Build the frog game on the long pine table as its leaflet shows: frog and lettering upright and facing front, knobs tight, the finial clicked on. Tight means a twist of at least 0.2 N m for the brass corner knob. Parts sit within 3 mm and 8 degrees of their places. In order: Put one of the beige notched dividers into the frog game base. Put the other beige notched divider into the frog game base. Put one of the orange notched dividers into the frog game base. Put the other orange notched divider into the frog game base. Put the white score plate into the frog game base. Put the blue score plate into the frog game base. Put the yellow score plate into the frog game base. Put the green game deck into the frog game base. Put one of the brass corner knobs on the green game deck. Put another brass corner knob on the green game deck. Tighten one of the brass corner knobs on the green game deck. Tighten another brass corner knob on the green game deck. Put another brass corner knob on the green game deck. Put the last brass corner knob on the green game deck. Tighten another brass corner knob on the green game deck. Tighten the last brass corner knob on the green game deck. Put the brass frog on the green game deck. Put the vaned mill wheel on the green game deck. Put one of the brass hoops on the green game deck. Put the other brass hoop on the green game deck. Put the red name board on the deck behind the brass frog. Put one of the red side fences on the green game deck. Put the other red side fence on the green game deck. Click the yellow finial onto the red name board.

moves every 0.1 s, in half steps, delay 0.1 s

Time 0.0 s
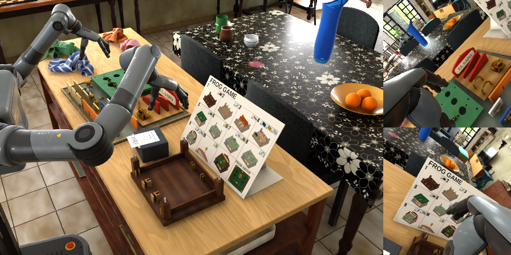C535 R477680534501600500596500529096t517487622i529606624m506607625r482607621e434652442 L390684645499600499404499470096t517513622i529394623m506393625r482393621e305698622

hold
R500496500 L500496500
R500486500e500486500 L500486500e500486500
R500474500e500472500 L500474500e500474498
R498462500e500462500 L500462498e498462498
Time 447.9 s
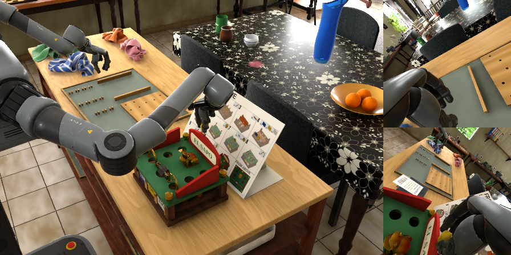C535 R509687512501600501474499597014t517530623i525561625m506561624r486543557e452649430 L394705653499600500436500423021t517472624i525434624m506434625r487459566e298615618

hold
hold
R500508500502502502500
R502516502502502504500
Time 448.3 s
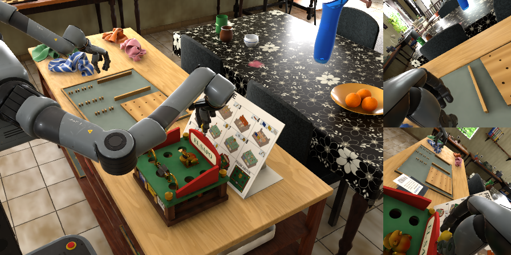C535 R509687512501600501475499597014t517530623i525561625m506561624r486543557e452649430 L393705653500600500436500423021t517472624i525434624m506434625r487459566e298615618

R502516502502500504500
R500510500
R498510500
R498508500
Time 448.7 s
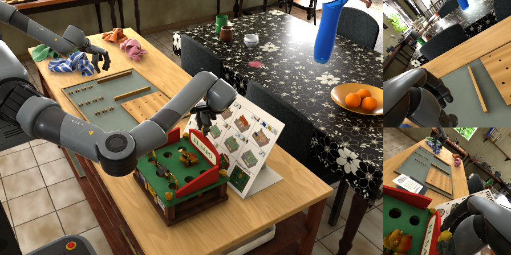C535 R509690512499600503475497597014t517530623i525561625m506561624r486543557e452651431 L394705653499600500436500423021t517472624i525434624m506434625r487459566e298615618

R500506500
hold
hold
hold
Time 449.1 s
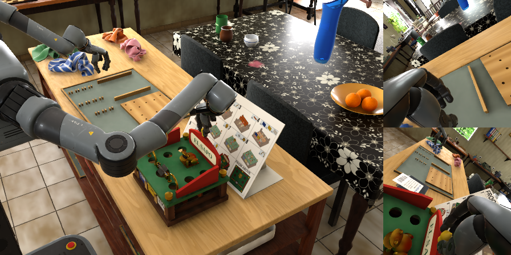C535 R509692512499600503475497597014t517530623i525561625m506561624r486543557e452651431 L394705653500600500436500423021t517472624i525434624m506434625r487459566e298615618

R498504498
R500508498
R500506500
hold
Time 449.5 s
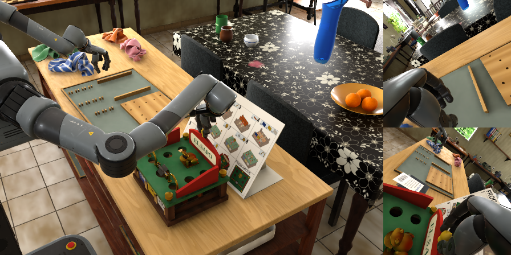C535 R509692512499600503475497597014t517531623i525561625m506561624r486543557e452652431 L393705653500600500436500423021t517472624i525434624m506434625r487459566e298615618

Rt502513496i499491497
Rt502512497i499492497
Rt501509498i499494498m500496499
Rt500503500i500498500m500499500
Rt500499500i500501500m500501500
Ri500502500m500502500
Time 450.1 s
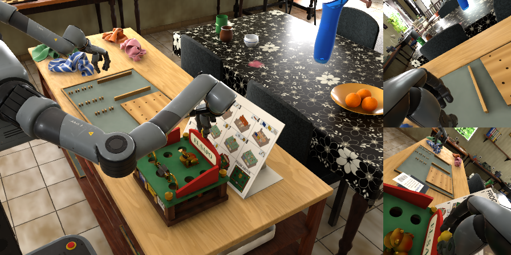C535 R509692512499600503475497597016t517529623i525561625m506562624r486543557e452652431 L393705653500600500436500423021t517472624i525434624m506434625r487459566e298615618

Rt500499500i500502500m500502500
Rt500498500i500503500m500503500
Rt500496500i500504500m500504500
hold
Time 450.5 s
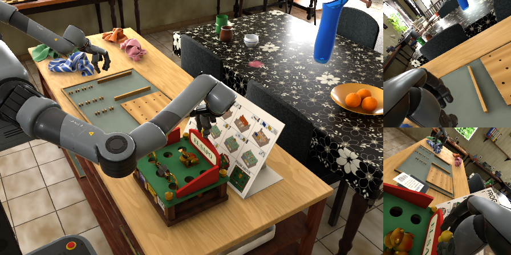C535 R509693512499600503475497597020t517528623i525564625m506564624r486543557e452652431 L394705653499600500436500423021t517472624i525434624m506434625r487459566e298615618

Rt500499500i500504500m500503500r500498504
Rr500497507
Ri500502500
Rt500499500m500501500r500499506
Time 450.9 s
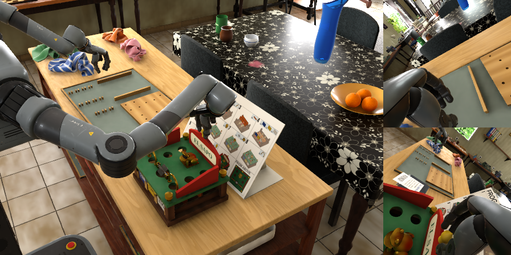C535 R509693512499600503475497597026t517526623i525568625m506568624r487540563e452652431 L394705653500600500436500423021t517472624i525434624m506434625r487459566e298615618

R500498500t500499500
R500492500
R500484498498500498500r500500501
R500480498r500500501
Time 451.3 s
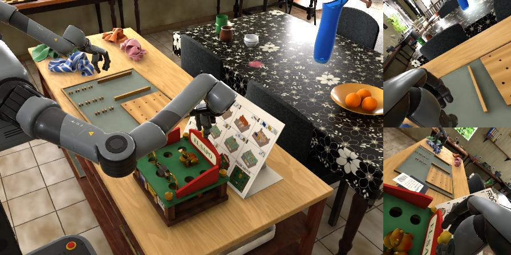C535 R509691512499600502475498597028t517525623i525568625m506569624r487540566e452651431 L394705653500600500436500423021t517472624i525434624m506434625r487459566e298615618

R500480500498500498500
R500480500498500498500
R502482500498500498500
R502488500
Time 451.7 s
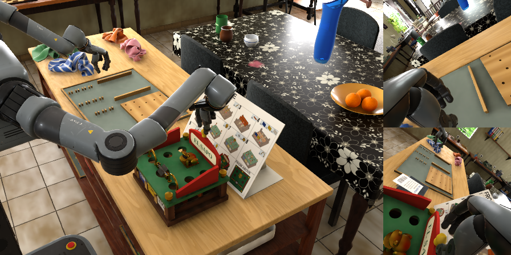C535 R509687512501600500475500597028t517525623i525568625m506569624r487540567e453649431 L394705653500600500436500423021t517472624i525434624m506434625r487459566e298615618

hold
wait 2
Rt500505500i499494500m500495500
hold
Ri499494500m500495500
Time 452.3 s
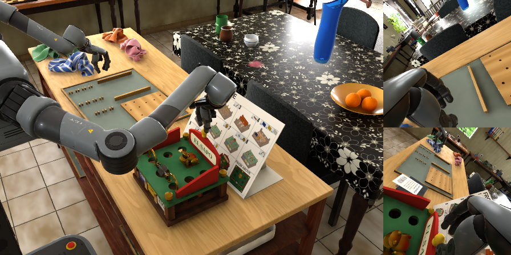C535 R510686512501600500475500597021t517528623i525564625m506565625r487540567e453649431 L394705653500600500436500423021t517472624i525434624m506434625r487459566e298615618

Rt500504500i499494500m500495500
Rt500503500i499494500m500495500
Rt500503500i499494499m500495500
Rt500504500i499493499m500495500
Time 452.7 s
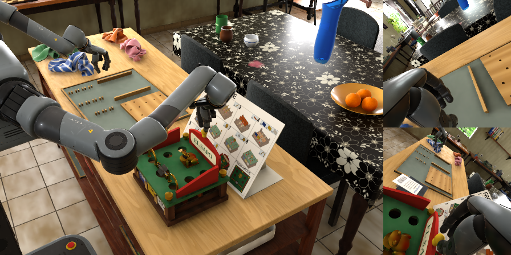C535 R510686512501600500475500597010t517532623i524557625m506559625r487540567e453649431 L394705653500600500436500423021t517472624i525434624m506434625r487459566e298615618

Rt500504500i499494500m500495500
Rt500504500m500495500
Rt500504500m500495500
Rt500504500m500496500
